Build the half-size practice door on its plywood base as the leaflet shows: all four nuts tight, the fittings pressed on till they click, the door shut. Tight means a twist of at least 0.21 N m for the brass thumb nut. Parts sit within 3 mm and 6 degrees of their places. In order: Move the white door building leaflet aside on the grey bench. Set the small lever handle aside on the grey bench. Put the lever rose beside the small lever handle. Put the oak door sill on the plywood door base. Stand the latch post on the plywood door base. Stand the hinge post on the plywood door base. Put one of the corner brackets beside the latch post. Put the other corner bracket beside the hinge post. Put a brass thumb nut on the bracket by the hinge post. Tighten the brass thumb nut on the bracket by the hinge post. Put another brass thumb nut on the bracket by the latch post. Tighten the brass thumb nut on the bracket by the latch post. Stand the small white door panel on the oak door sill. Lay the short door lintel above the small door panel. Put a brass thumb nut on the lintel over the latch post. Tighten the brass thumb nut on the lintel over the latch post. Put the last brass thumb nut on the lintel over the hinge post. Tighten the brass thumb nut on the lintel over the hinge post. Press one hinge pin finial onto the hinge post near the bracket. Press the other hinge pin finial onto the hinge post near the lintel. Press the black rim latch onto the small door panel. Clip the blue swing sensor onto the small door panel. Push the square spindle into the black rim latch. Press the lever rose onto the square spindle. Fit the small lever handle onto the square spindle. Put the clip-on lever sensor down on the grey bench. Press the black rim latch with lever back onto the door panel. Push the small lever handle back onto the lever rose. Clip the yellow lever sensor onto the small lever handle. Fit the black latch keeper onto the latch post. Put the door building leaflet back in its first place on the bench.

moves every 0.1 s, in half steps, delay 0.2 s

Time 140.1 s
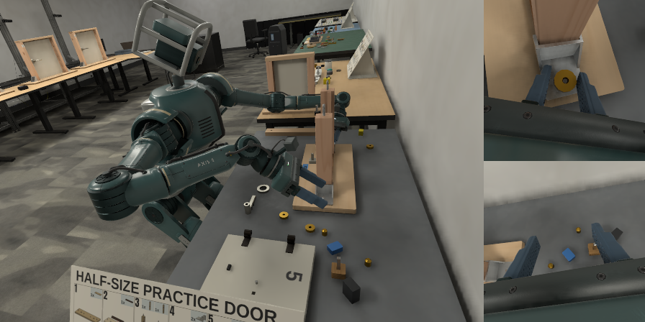C529 R536607394580557483480500402075e424575370 L574650539458571444419499559037e525609584

L509498502500394500500e403504615
L509498502500394500500
L507496503498404500500
L504496501498418498500
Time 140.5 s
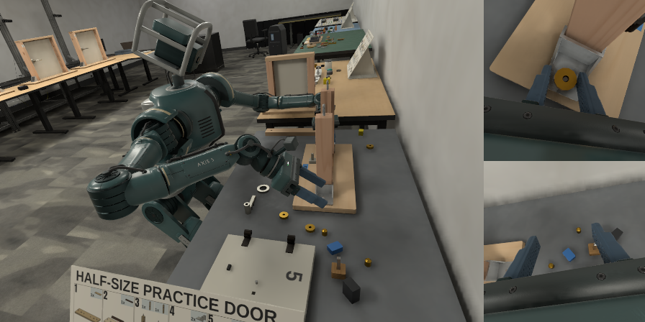C529 R536607394580557483480500402075e424575370 L576650539504572431400499493037e508614607

L504498501498426498500e467490528
L502500502498428500500e472526505
L503500504498426500500e479550486
L505500505498424500500
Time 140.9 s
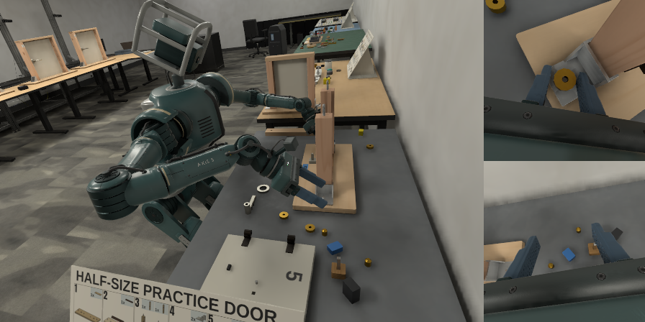C529 R536607394580557483480500402075e424575370 L577649539544572446422501437037e497609618

L505500507500430498500
L505500507500438498485
L503500504500474500500
L500500498500522500500
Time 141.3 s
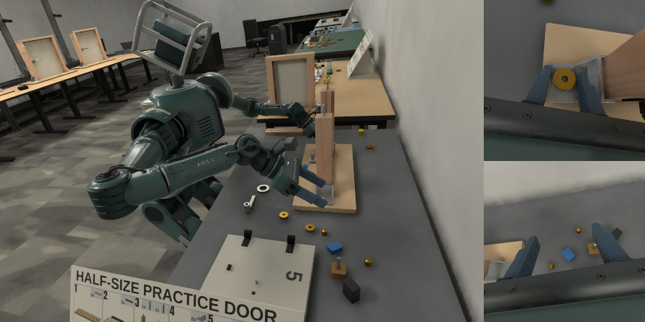C529 R536607394580557483480500402075e424575370 L577649540566570475464500407037e494620613

L500500498500554500500
L497500496500568500500
L497500496502572500500
L498500498502572500492
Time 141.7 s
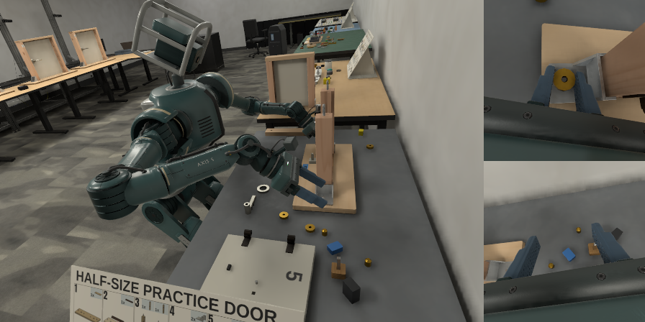C529 R536607394580557483480500402075e424575370 L577649540560571463448499415029e494619614

L498500498502570500500
L498500500502570500500
L498502500502578498500
L496502499500592498500
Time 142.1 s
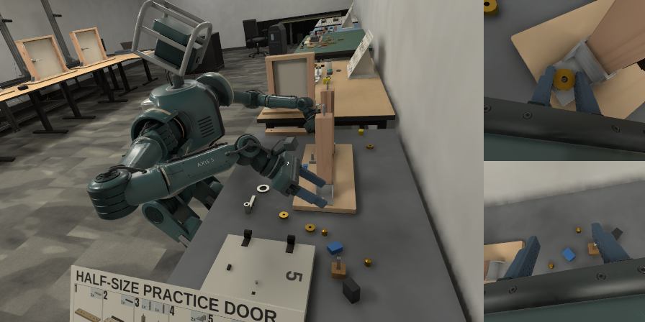C529 R536607394580557483480500402075e424575370 L576649539531572438411499454028e497611617

L496502499500600498500
L494504499500602498500
L494504501500596498500e594468391
L496504501502580498500
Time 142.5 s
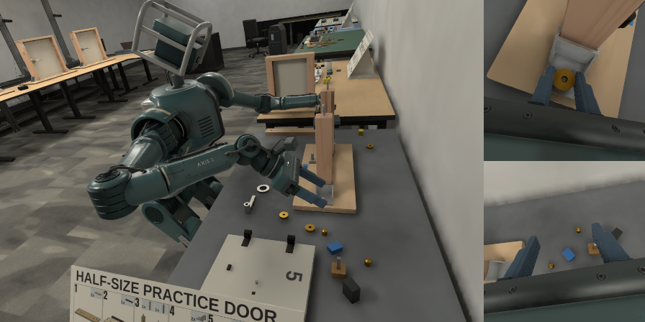C529 R536607394580557483480500402075e424575370 L575649539483571432402498522028e510614603

L496502501502556498500
L498502500502528500500
hold
hold
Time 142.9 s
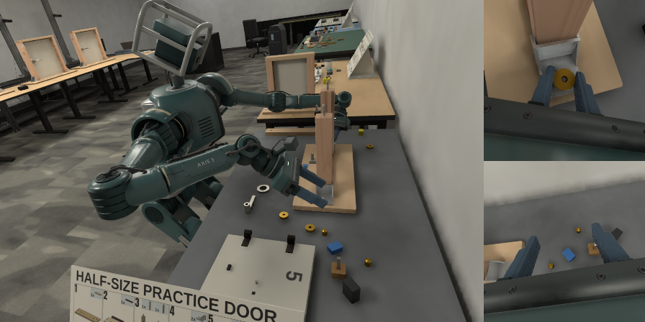C529 R536607394580557483480500402075e424575370 L574649540451571449426498568028e526607583

L502502498500476500515
L504502497500450500509
L506502499502424500500
L508502501502406500500e412526618
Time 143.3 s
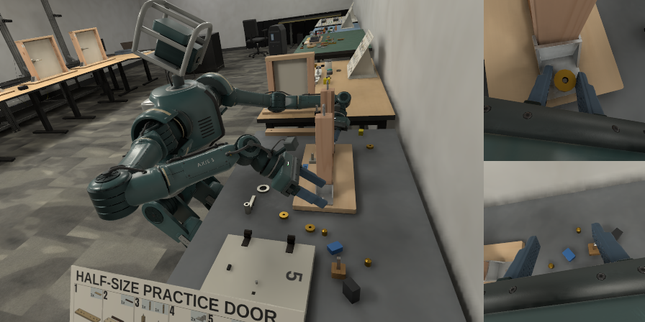C529 R536607394580557483480500402075e424575370 L574649539457571444420499560038e526608583

L509500502500396500500e404506617
L509498504500392500500
L509498504500402498500
L506496501498418498500
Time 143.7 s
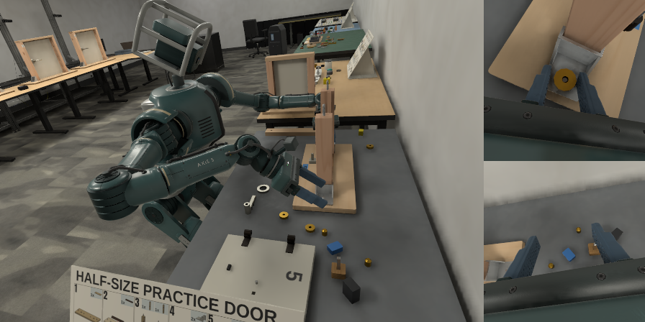C529 R536607394580557483480500402075e424575370 L576650539502572431400499496037e509613606

L504498501498428498500e467486530
L502500502498430500500e471518509
L503500504498428500500e478544490
L503500506498426500500
